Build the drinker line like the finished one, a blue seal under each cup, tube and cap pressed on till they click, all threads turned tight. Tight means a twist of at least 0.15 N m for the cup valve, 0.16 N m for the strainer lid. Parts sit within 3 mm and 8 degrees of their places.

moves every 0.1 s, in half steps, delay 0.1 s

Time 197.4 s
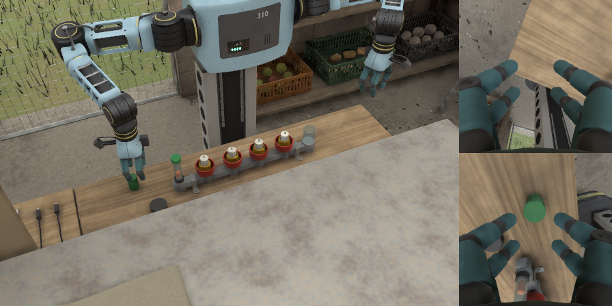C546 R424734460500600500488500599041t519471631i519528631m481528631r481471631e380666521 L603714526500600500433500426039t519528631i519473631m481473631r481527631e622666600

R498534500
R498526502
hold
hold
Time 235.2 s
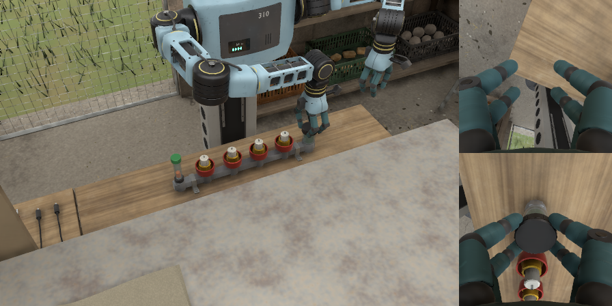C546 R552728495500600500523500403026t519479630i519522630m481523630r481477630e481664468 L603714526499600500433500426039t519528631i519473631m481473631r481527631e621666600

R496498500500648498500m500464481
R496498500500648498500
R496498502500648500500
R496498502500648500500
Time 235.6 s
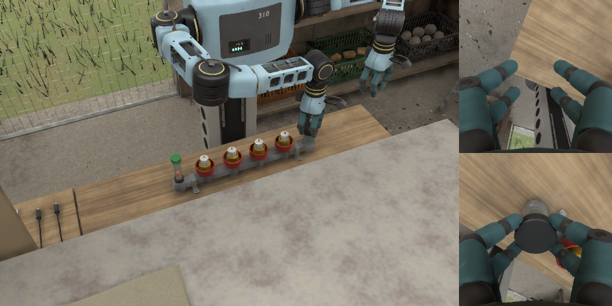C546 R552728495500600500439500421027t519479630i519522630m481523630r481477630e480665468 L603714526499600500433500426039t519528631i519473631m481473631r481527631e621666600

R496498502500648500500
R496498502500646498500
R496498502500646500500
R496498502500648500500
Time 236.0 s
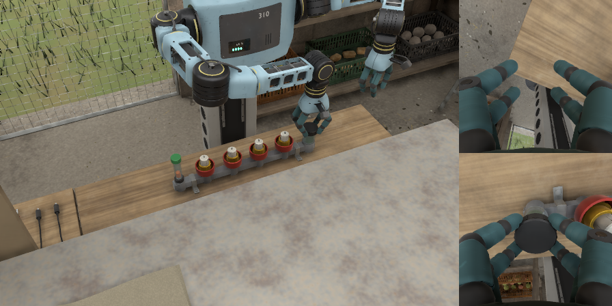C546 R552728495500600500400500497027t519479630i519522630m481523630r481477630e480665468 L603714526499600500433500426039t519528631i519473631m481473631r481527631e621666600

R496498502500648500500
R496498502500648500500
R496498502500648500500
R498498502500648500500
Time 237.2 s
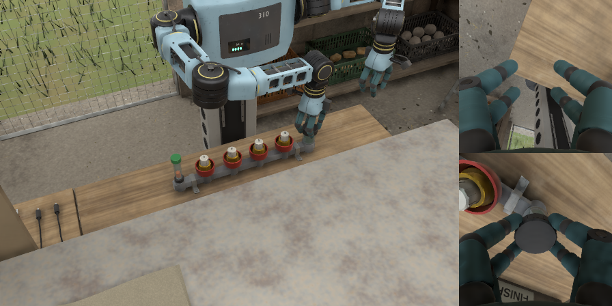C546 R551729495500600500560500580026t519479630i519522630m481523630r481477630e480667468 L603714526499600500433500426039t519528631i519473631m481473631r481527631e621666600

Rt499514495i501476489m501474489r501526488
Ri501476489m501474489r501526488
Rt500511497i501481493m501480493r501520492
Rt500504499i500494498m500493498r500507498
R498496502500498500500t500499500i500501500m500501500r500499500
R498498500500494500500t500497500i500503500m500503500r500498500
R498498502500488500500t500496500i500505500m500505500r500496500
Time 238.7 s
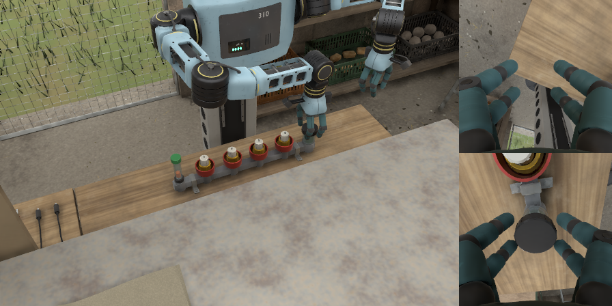C546 R552728495500600500458500591046t519469631i519531631m481531631r481469632e480666468 L603714526500600500433500426039t519528631i519473631m481473631r481527631e621666600

R498498502500362500500
R498500502500362500500
R498500500500362500500
R498500500500362500500
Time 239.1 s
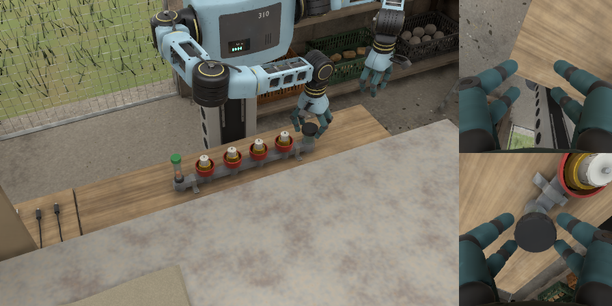C546 R552728495500600500405500531046t519469631i519531631m481531631r481469632e480665468 L603714526499600500433500426039t519528631i519473631m481473631r481527631e621666600

R498498500500362500500
R498498502500362500500
R498498502500362498500
R498498502500362498500
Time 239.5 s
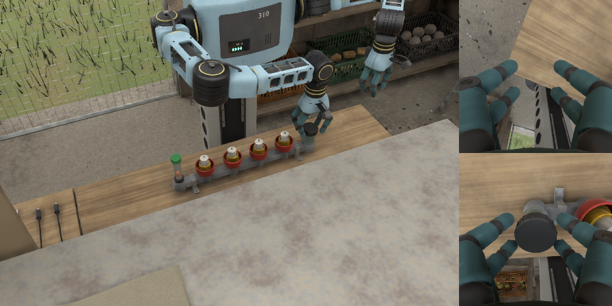C546 R552728495500600500413500450046t519469631i519531631m481531631r481469632e480665468 L603714526499600500433500426039t519528631i519473631m481473631r481527631e621666600

R498500500500362498500
R498500502500364500500
R498500502498380500500
R498498502500402500500
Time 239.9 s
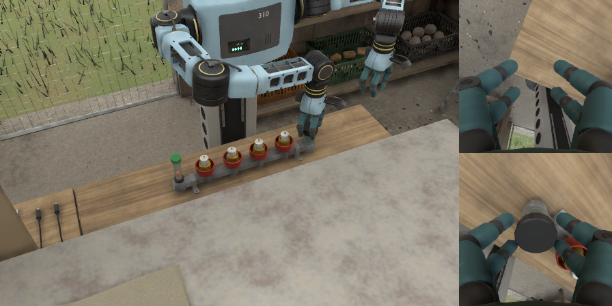C546 R552728495500600500475500403046t519469631i519531631m481531631r481469632e481665468 L603714526499600500433500426039t519528631i519473631m481473631r481527631e621666600

R498498502500438500500
hold
hold
hold
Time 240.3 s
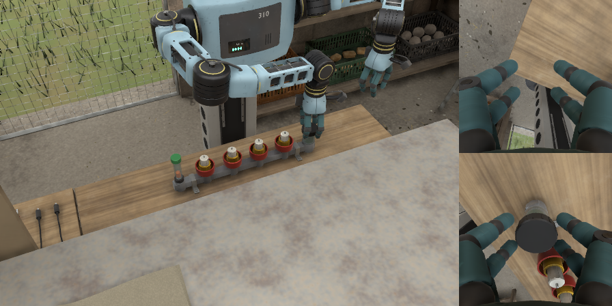C546 R552728496500600500502500400046t519469631i519531631m481531631r481469632e481665468 L603714526499600500433500426039t519528631i519473631m481473631r481527631e621666600

hold
Rt500512500i500488500m500488500r500513500
Rm500487500
Rt500503499i500495499m500495499r500505499
R498498500500502498500t500508497i500484495m500482494r500516494
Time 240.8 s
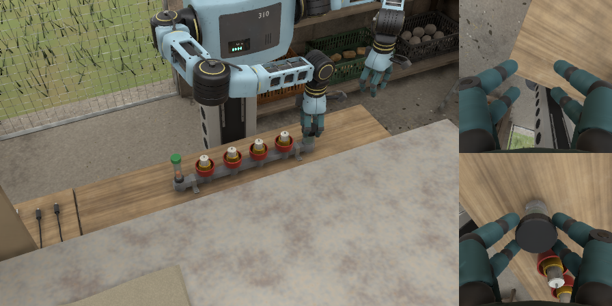C546 R552728495500600500502500400031t519477631i519524632m481526632r481476632e481665468 L603714526499600500433500426039t519528631i519473631m481473631r481527631e621666600

R498500500500506498500t499518492i500470486m500468485r500531485
R498498502500512500500t499517493i500473488m500470487r500529487
R498498502500530500500
R498496502500550500500t500515495i500475489m500472488
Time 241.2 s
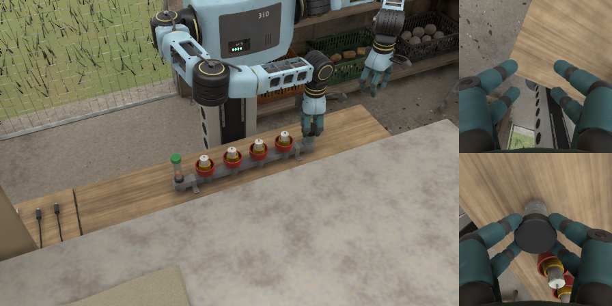C546 R552729495500600500497500400026t519479629i519521630m481524631r481477631e481665468 L603714526499600500433500426039t519528631i519473631m481473631r481527631e621666600

R496496502500584498500
R496498502500612498500
R498498502500630500500t499517493i500471486m500468485r500532484
R498498502500638500500t499519492i500468484m500465482r500535482
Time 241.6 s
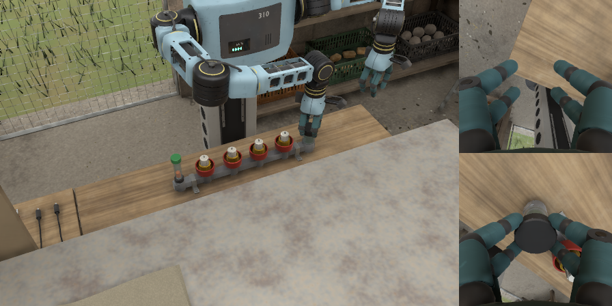C546 R552729495500600500448500414026t520479629i519522630m481524631r481477631e480665468 L603714526499600500433500426039t519528631i519473631m481473631r481527631e621666600

R496498502500640500500t499522491i500464481m500461479r500538479
R496498502500640500500i500464480
R496498502500640500500
R496496502500640500500t499521491m500462479
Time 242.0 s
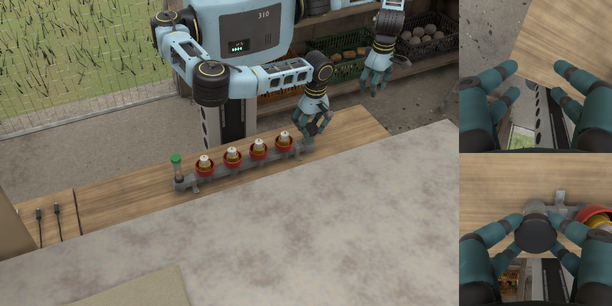C546 R552729495500600500402500481025t520480629i519521630m481523631r481478631e480665468 L603714526499600500433500426039t519528631i519473631m481473631r481527631e621666600

R496496502500640498500
R498498502500638498500
R498498502500640500500
R498496502500636500500
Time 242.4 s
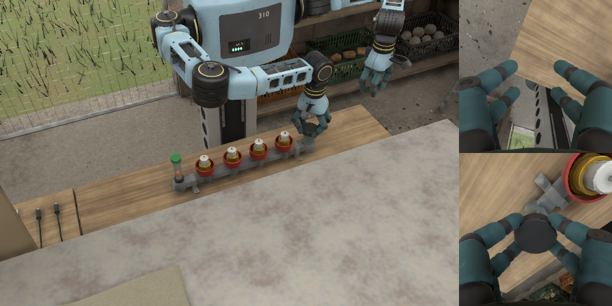C546 R552729495500600500420500560025t520480629i519521630m481523631r481477631e480666468 L603714526499600500433500426039t519528631i519473631m481473631r481527631e621666600

R498496502500622500500
R498496502500598500500
R498496502500562500500
R498496502500532500500
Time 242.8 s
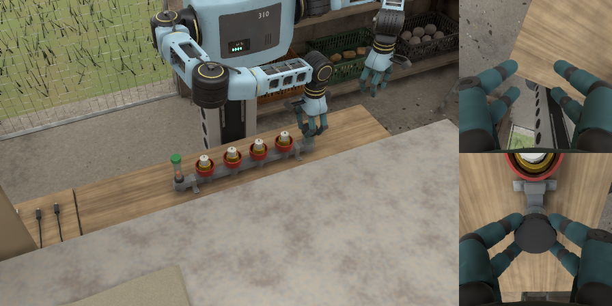C546 R551729495500600500476500597025t520480629i519521630m481523631r481478631e480666468 L603714526499600500433500426039t519528631i519473631m481473631r481527631e621666600

hold
hold
hold
Rt499516494i500472487m500470486r500530486 Lt500505500i500494500m500494500r500506500
R498494502t500506498i500490497m500489497r500511497 L498496502
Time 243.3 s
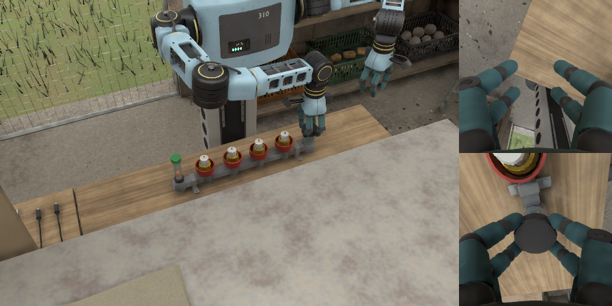C546 R551729495500600500484500599025t520479629i519521630m481523631r481478631e480666468 L603714526499600500433500426039t519528631i519472631m481473631r481528631e621666600

Rt500499500i500501500m500501500r500499500
R498490502t500497500i500503500m500503500r500497500 Lr500502500
R498476502t500496500i500505500m500504500r500496500
R492458500t499491501i500510500m500508500r500491500 L498498500
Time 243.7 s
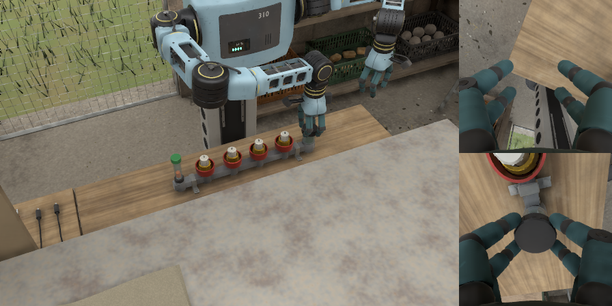C546 R551728495500600500484500599032t520476630i519524631m481526631r481474631e480666468 L603714526499600500433500426049t519533631i519467631m481467631r481533631e621666600

R464440489t499490501i500511500r500491500 L498494498500500498500
R430432475t499494501i500507500m500505500r500495500 L498486494
R395434462i500502500m500502500 L496480492
R373444452 L494476492
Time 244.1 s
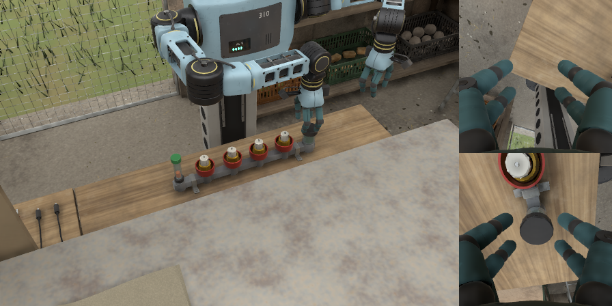C546 R545718493501600500484500599051t519467631i519534631m481533631r481467631e470661464 L604712525500600500433500426050t519533631i519467631m481467631r481533631e622665598

R361454448 L494476494
R355462448 L494476494
R353466449e346484501 L496476492
R353470449 L496476492
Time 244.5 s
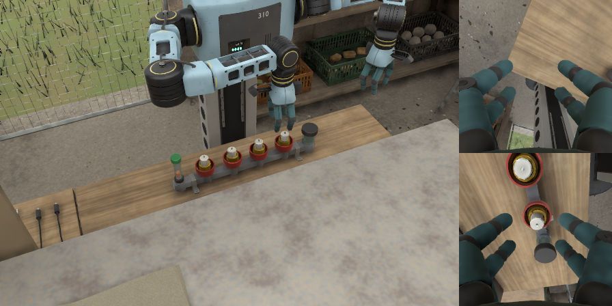C546 R522710484502600500484500599050t519467631i519533631m481533631r481467631e444658461 L603708524500600500433500426050t519533631i519467631m481467631r481533631e623664596

R353470449 L496476490
R351472449 L496476490
R351474449 L496476490
R351474449 L496478492
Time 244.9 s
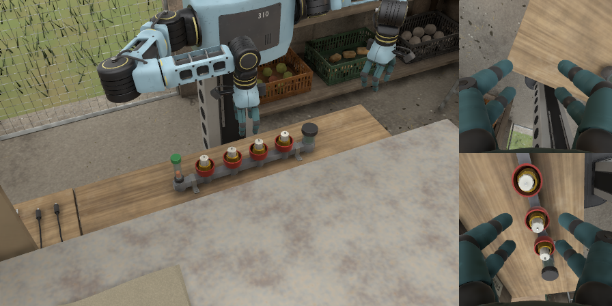C546 R497705475502600500484500599050t519467631i519533631m481533631r481467631e417658469 L603704522500600500433500426050t519533631i519467631m481467631r481533631e624663594

R355476448 L498478492
R359478450 L498478492
R375480456 L498480492
R395484464 L498484494
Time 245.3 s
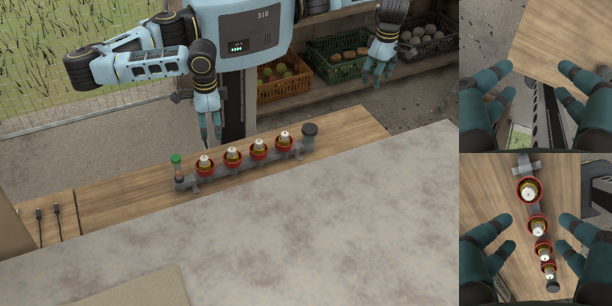C546 R472701466502600500484500599050t519467631i519533631m481533631r481467631e396660485 L602701520500600500433500426050t519533631i519467631m481467631r481533631e624661591

R424490475 L498488496
R450494485
R474496492 L500496500
hold
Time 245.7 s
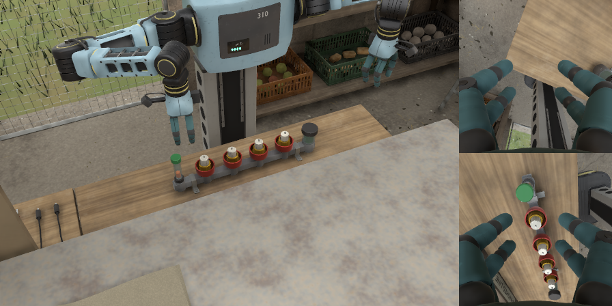C546 R460699462501600500484500599050t519467631i519533631m481533631r481467631e391661492 L602699519500600500433500426050t519533631i519467631m481467631r481533631e625660590

hold
R498500502
R498500502
hold
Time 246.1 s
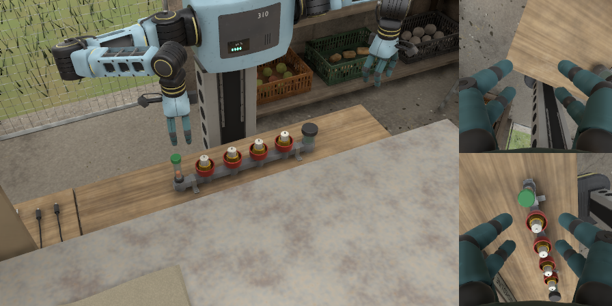C546 R459699461500600500484500599050t519467631i519533631m481533631r481467631e391661492 L602699519500600500433500426050t519533631i519467631m481467631r481533631e625660590

hold
hold
hold
hold
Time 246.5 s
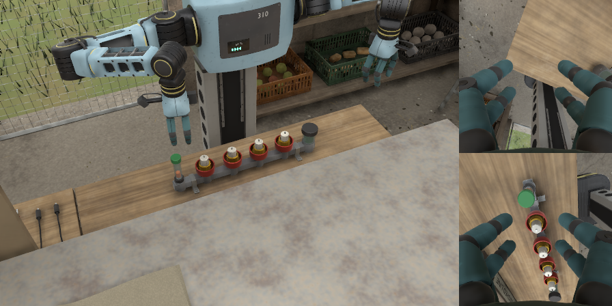C546 R459699461500600500484500599050t519467631i519533631m481533631r481467631e391661492 L602699519500600500433500426050t519533631i519467631m481467631r481533631e625660590

hold
hold
hold
hold
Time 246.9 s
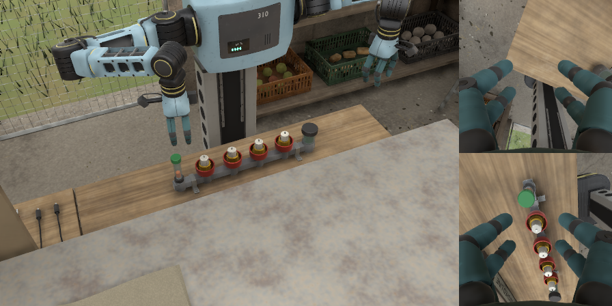C546 R459699461500600500484500599050t519467631i519533631m481533631r481467631e391661492 L602699519500600500433500426050t519533631i519467631m481467631r481533631e625660590

done
